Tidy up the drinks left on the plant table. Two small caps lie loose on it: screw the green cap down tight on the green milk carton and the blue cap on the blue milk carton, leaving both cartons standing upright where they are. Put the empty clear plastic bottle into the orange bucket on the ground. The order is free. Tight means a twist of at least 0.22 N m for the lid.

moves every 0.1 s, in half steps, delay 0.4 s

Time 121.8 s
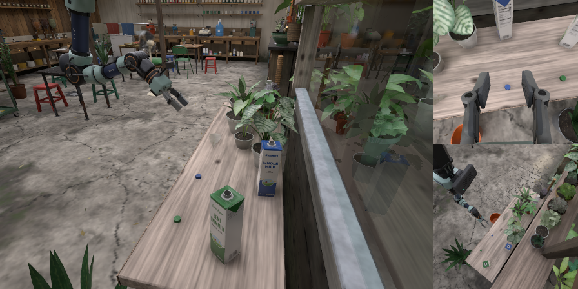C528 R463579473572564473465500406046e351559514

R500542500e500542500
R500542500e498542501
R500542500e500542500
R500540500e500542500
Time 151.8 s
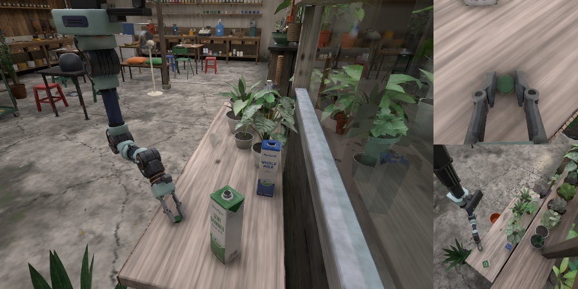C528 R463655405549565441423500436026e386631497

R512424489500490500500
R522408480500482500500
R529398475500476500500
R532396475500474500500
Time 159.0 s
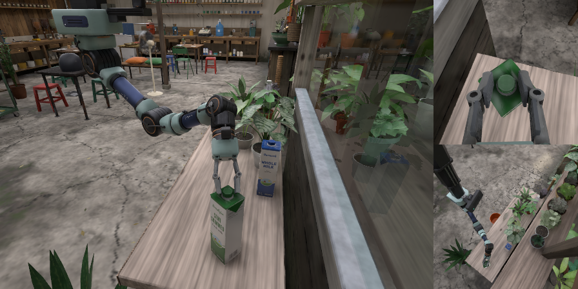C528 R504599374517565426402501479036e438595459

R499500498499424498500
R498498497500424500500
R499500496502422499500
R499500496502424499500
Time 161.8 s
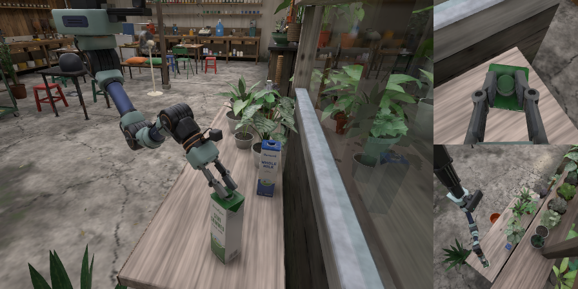C528 R504599374556564447430501428026e427600454

R501510502504562502500
R500510503503560500500
R500510503503558500500
R501506502503550500500
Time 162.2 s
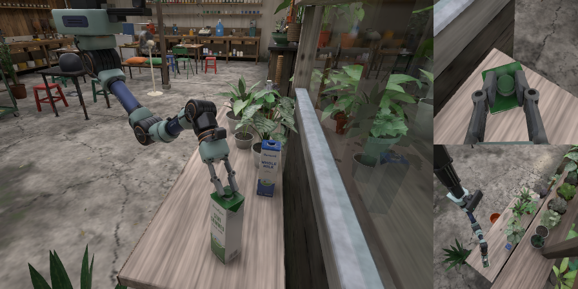C528 R504599374524564427405501470026e438594459

R501502502503540500500
R500502503502522499500
hold
hold
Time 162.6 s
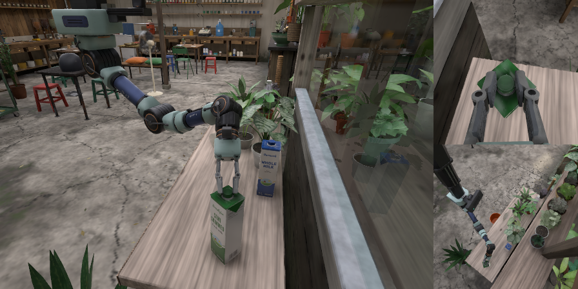C528 R505599374491564424401501512026e449578459

hold
R500500500503500500510
R500502500503496500500
R500502500503480500500
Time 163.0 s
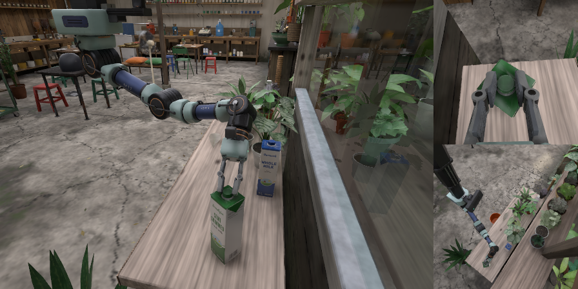C528 R505599374481564426403501526026e452570458

R499502498502460499500
R496502498500440500500
R496500498499428498500
R494498499499422498500
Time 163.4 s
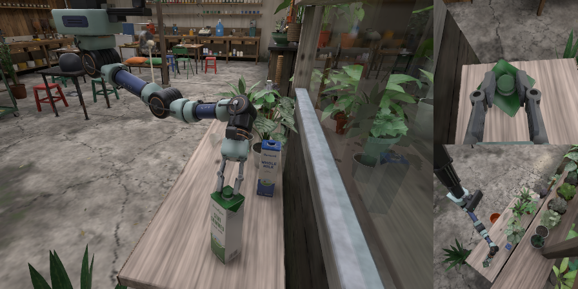C528 R505599374482565426403500523036e451574458

R496498498499420498500
R498500497499418498500
R498500497499416498500
R498498497499418498500
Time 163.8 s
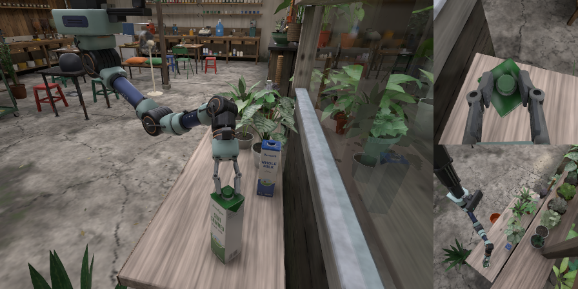C528 R505599374511566425401500486036e441590459

R498498497499420498500
R499498498500430497500
R499498498500446497480
R499498498502468499500
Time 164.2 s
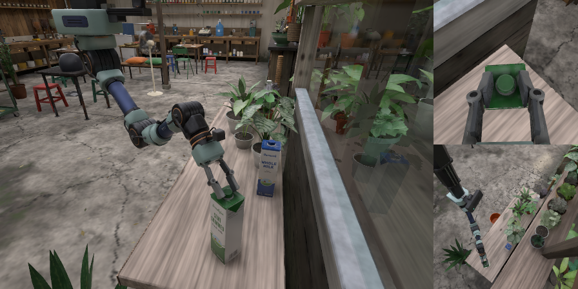C528 R504599374551565443425500434036e428599455

hold
hold
hold
hold
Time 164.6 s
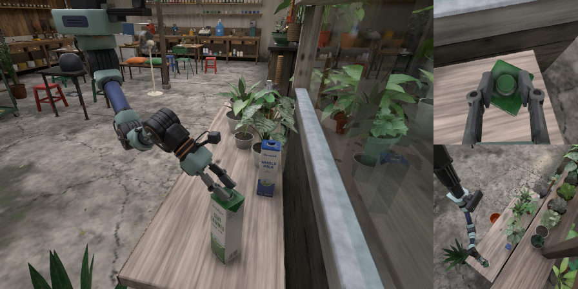C528 R504599373573564476468500405035e422594444

R500502500
R500508500
R500516503500500503500
R498522504501500504500
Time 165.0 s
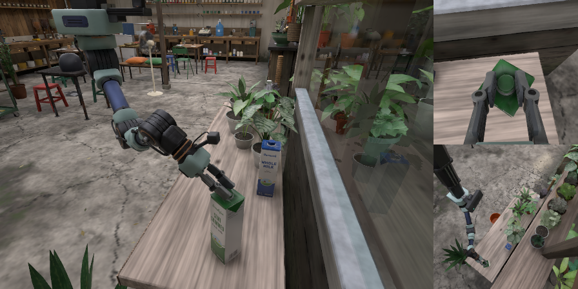C528 R504599373573564478471501404026e422594444

R498528504503502505500
R498532504503514505500
R497534507502528506500
R497534507502538506500
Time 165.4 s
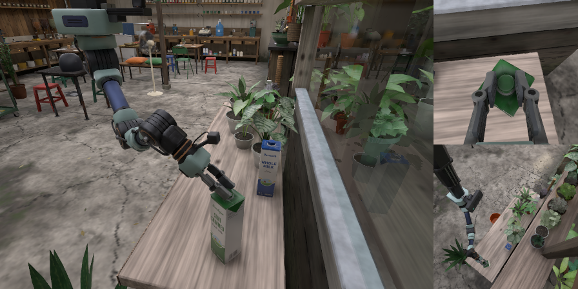C528 R504599373573564477470500404026e422594444

R496534505505540507500
R496534505506538505500
R495532503505534504500
R495532503506528505500
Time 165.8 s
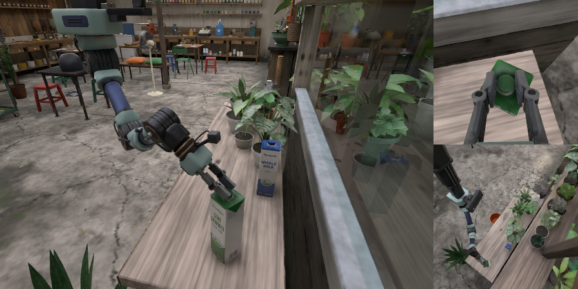C528 R504599374570564468458500409026e422597447

R495532503506526505500
R495534503506526505500
R494534502506526505500
R494534502505526504500
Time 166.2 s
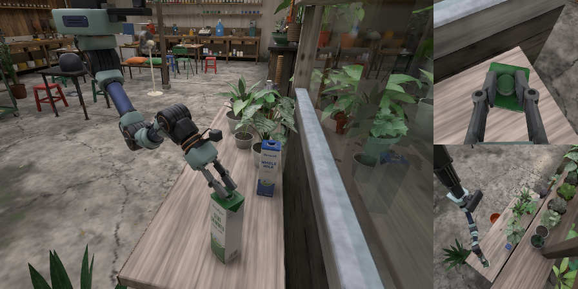C528 R504599374558564450435500424026e426600453

R492534503505526504500
R493534505506526505500
R492534506508524504500
R493534507508524504500
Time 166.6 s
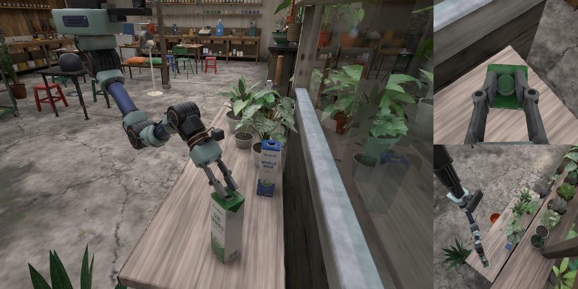C528 R504599374550564442424501435026e428600455

R493534507508524504500
R493534507508516504500
hold
hold
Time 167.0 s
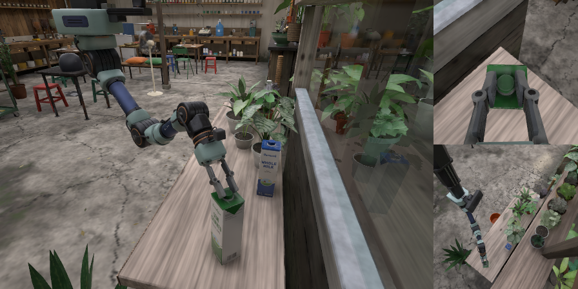C528 R504599373540564434414501448026e431599457

R496522505504502502500
R498512504503502500500
R498506501
R500502500503502500519
R500500500
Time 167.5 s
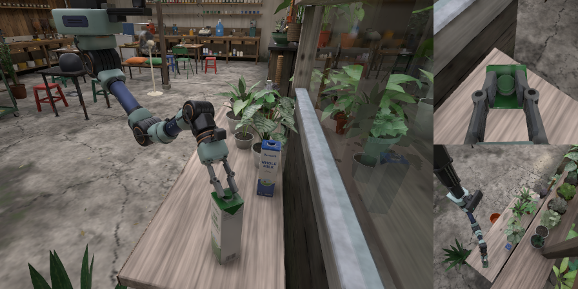C528 R504599373534564431410500456026e433598458

hold
R502498499
hold
hold
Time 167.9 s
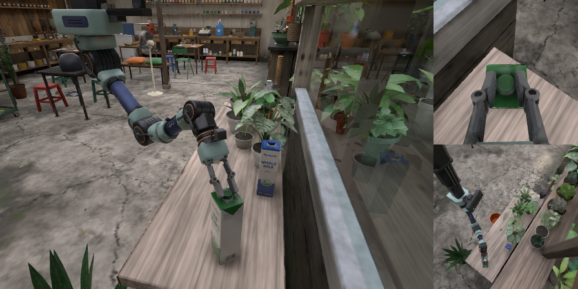C528 R504599373533565431410500457031e434597458

hold
R495476511500498500515
R494452526499496498500
R502444555496486498500
R511452582496472498500
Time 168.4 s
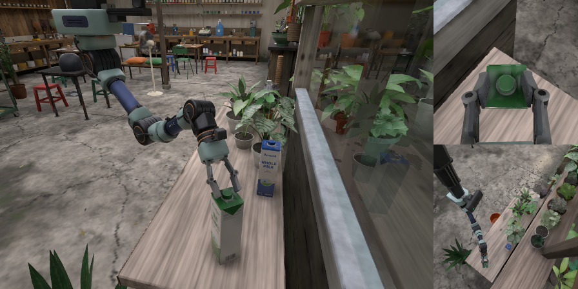C528 R504599373533565431410500457045e434597457

R517458601496464498500
R519460607498462497500
R520466606499462498500
R520466608499460498500
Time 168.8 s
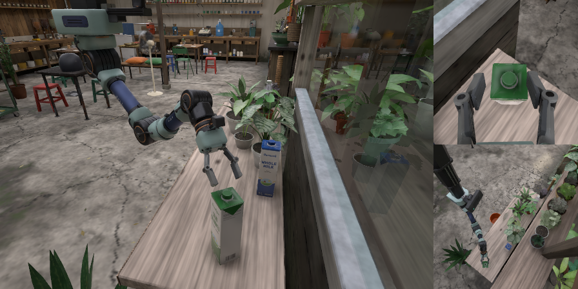C528 R504591379537564432412501453060e434598459

R521468610498462497500
R521472610498466497500
R521476610499468498500
R521478610500468500500
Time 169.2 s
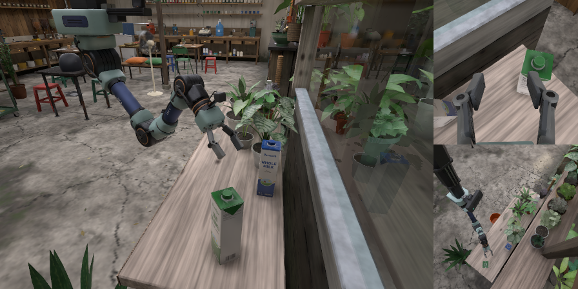C528 R508581403556561444429501429060e434603466

R520480613500470500500
R520484613499472498500
R520486616499474498500
R519488611500476500500
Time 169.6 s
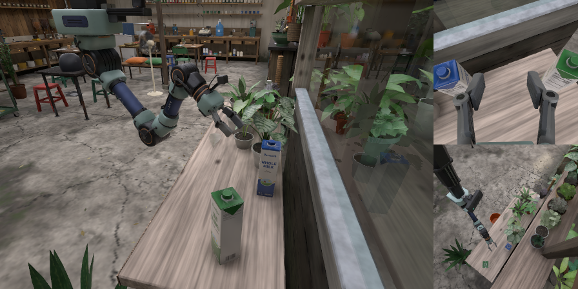C528 R512576423568559457446500416060e435605471

R520488613502478499500
R522490612502478499500
R520490613500478500500
R520490613500478500500
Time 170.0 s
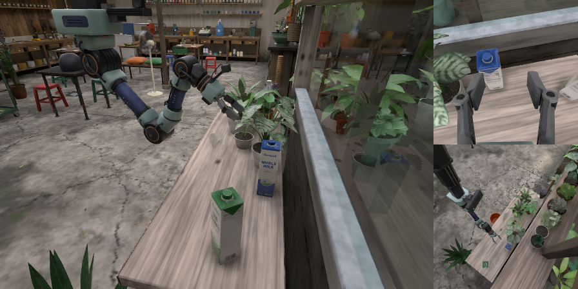C528 R516572449576558472466500406060e439606481

R519492611502478499500
R519492611502478499500
R519490611500480500500
R518490609500480500500
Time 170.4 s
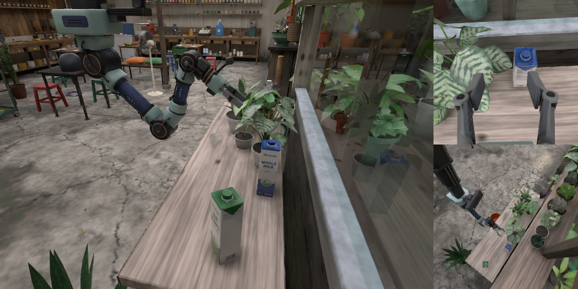C528 R521570469580558482478500402060e442605488

R515492592500482500500
R512494570502486499500
R506496540502492499500
R502498513
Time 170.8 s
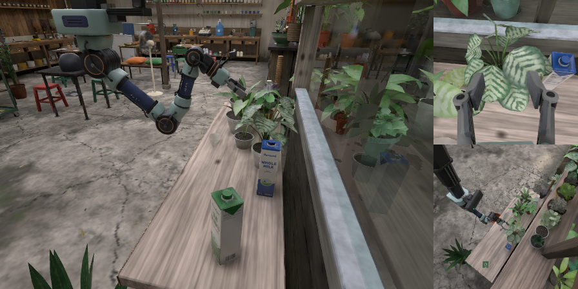C528 R525568496582558495495500400060e446603502

R500500500500498500500
hold
hold
B500504500
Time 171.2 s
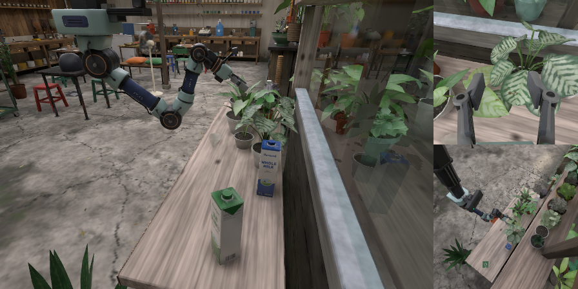C528 R528567508582557502503500400060e447602506

B499510500
B498518500
B497526500
B497534500
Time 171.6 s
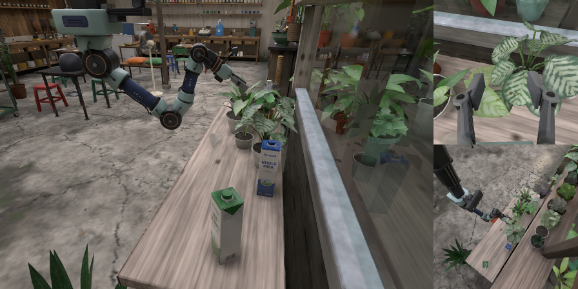C528 R528567508582557503503500400060e447602506

B496541500
B495546500
B494552500
B494557500
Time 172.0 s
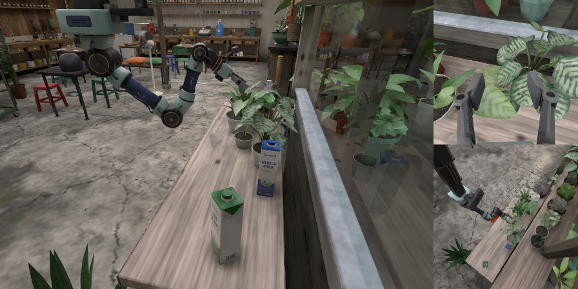C528 R529567516582557503503500400060e448602516

B494563500
B494566501
B493569501
B492572500
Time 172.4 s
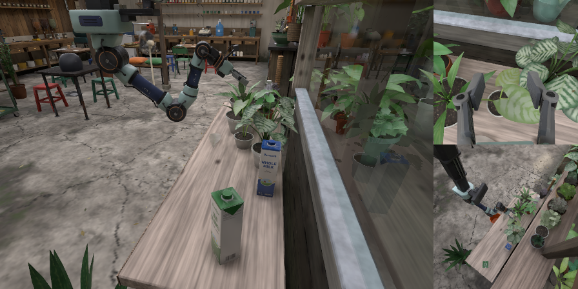C528 R531567534582557503503500400060e450602531

B493573500
B493573500
B493573500
B492572500
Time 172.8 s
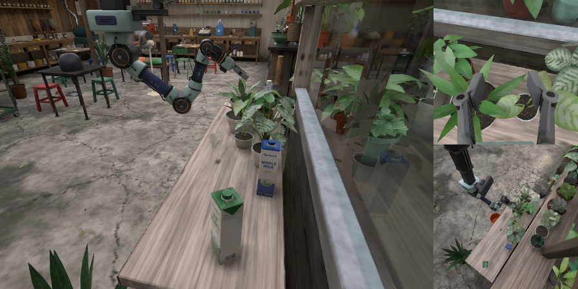C528 R534567562582557503504500400060e453602559

B493570500
B493567500
B494565500
B494562500
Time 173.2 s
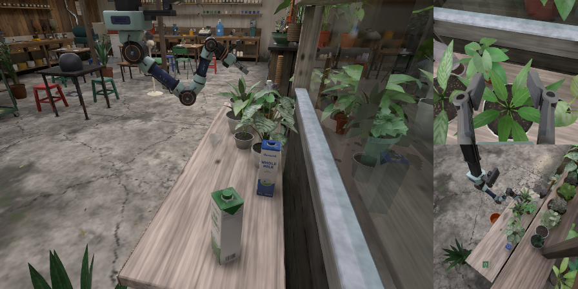C528 R539567597582557503504500400060e458602598

B494556500
B494551500
B495545501
B496539501
